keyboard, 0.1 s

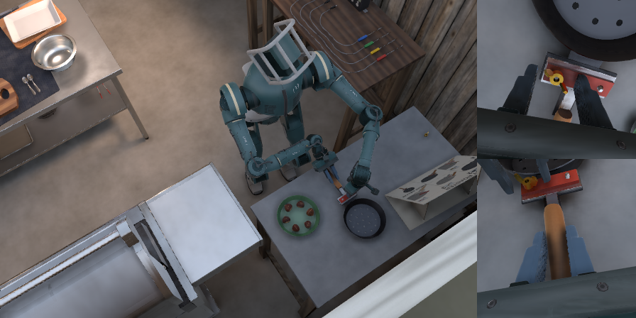R 336 1895 750, 45 58 -68, -83 1 -55, 23. L 415 1889 683, 0 100 -1, -78 0 -62, 43. Base. Camera 2849, -5 91 41, 100 6 0

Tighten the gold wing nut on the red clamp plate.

R> x23 L> q1
